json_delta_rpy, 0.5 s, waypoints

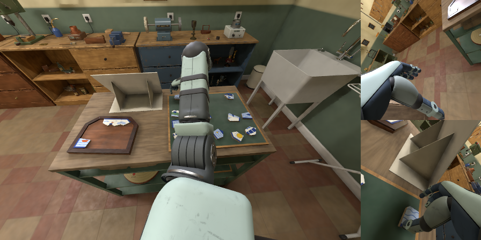R 263 -681 71, 0 0 -100, 100 -4 0, 39, tips 13 4 104, 13 75 105, 5 36 62, -8 34 55. L 423 376 275, 1 0 -100, -87 50 -1, 81, tips 13 10 103, 18 -89 104, 3 -90 105, -11 -90 102. Base. Head -75 50. Camera 72 -74 567, 17 -62 -77, -96 -26 0

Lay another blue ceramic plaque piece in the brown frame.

{"right": {"position": {"x": 0.2, "y": -31.0, "z": -18.0}, "rotation": {"roll": -0.1, "pitch": -0.4, "yaw": 16.1}, "grip": 0.47, "thumb": {"thumb_x": -0.1, "thumb_y": 0.3, "thumb_z": 0.0}, "index": {"index_x": 0.1, "index_y": -1.3, "index_z": 0.0}, "middle": {"middle_x": 0.0, "middle_y": 0.0, "middle_z": 0.1}, "ring": {"ring_x": 0.0, "ring_y": 0.0, "ring_z": 0.1}}, "left": {"position": {"x": -0.1, "y": 0.4, "z": -0.2}, "rotation": {"roll": 0.2, "pitch": 0.1, "yaw": 0.2}}, "head": {"pan": 0.5, "tilt": 0.0}}
